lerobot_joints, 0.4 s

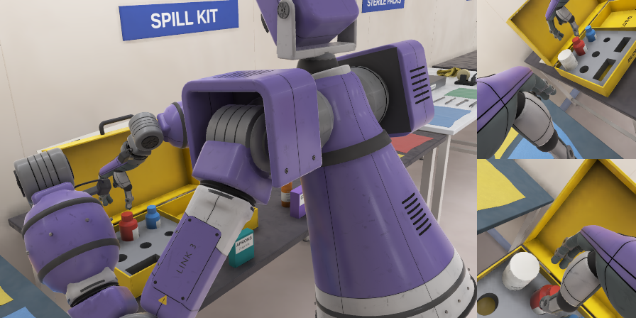R joints 94 5 -85 73 43 -67 60, 578 111 161, 0 0 -100, 96 26 0, 53, tips 15 13 125, 24 81 126, 7 81 125, -10 40 66. L joints 13 40 33 130 66 -97 -12, 356 340 212, 0 -1 -100, -91 42 0, 96, tips 15 12 123, 21 -106 124, 4 -106 125, -13 -107 122. Torso joints 482. Base. Camera -368 647 649, 65 -68 -35, -73 -68 -4
{"right_j1.pos": 93.6, "right_j2.pos": 4.7, "right_j3.pos": -85.4, "right_j4.pos": 73.4, "right_j5.pos": 42.6, "right_j6.pos": -67.4, "right_j7.pos": 59.8, "right_grip.pos": 55, "right_thumb_x.pos": 15.1, "right_thumb_y.pos": 12.7, "right_thumb_z.pos": 124.6, "right_index_x.pos": 23.9, "right_index_y.pos": 80.6, "right_index_z.pos": 125.5, "right_middle_x.pos": 6.5, "right_middle_y.pos": 80.8, "right_middle_z.pos": 125.2, "right_ring_x.pos": -10.0, "right_ring_y.pos": 40.2, "right_ring_z.pos": 65.8, "left_j1.pos": 12.7, "left_j2.pos": 40.4, "left_j3.pos": 32.6, "left_j4.pos": 130.2, "left_j5.pos": 65.7, "left_j6.pos": -96.9, "left_j7.pos": -12.0, "left_grip.pos": 100, "left_thumb_x.pos": 15.0, "left_thumb_y.pos": 12.0, "left_thumb_z.pos": 123.1, "left_index_x.pos": 21.1, "left_index_y.pos": -105.7, "left_index_z.pos": 124.2, "left_middle_x.pos": 4.0, "left_middle_y.pos": -106.2, "left_middle_z.pos": 125.3, "left_ring_x.pos": -12.6, "left_ring_y.pos": -106.9, "left_ring_z.pos": 121.5, "t1.pos": 482.5, "forward.pos": 0.0, "left.pos": 0.0, "turn_left.pos": 0.0}

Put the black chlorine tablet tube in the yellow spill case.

{"right_j1.pos": 93.0, "right_j2.pos": 21.1, "right_j3.pos": -85.3, "right_j4.pos": 91.4, "right_j5.pos": 42.2, "right_j6.pos": -71.0, "right_j7.pos": 64.5, "right_grip.pos": 40, "right_thumb_x.pos": 15.7, "right_thumb_y.pos": 23.3, "right_thumb_z.pos": 123.6, "right_index_x.pos": 23.1, "right_index_y.pos": 73.2, "right_index_z.pos": 125.0, "right_middle_x.pos": 6.5, "right_middle_y.pos": 74.2, "right_middle_z.pos": 124.7, "right_ring_x.pos": -10.0, "right_ring_y.pos": 40.7, "right_ring_z.pos": 64.5, "left_j1.pos": 12.7, "left_j2.pos": 40.4, "left_j3.pos": 32.5, "left_j4.pos": 130.3, "left_j5.pos": 65.7, "left_j6.pos": -96.9, "left_j7.pos": -12.0, "left_grip.pos": 100, "left_thumb_x.pos": 15.0, "left_thumb_y.pos": 12.0, "left_thumb_z.pos": 123.1, "left_index_x.pos": 21.1, "left_index_y.pos": -105.7, "left_index_z.pos": 124.2, "left_middle_x.pos": 4.0, "left_middle_y.pos": -106.2, "left_middle_z.pos": 125.3, "left_ring_x.pos": -12.6, "left_ring_y.pos": -106.9, "left_ring_z.pos": 121.5, "t1.pos": 482.7, "forward.pos": 0.0, "left.pos": 0.0, "turn_left.pos": 0.0}
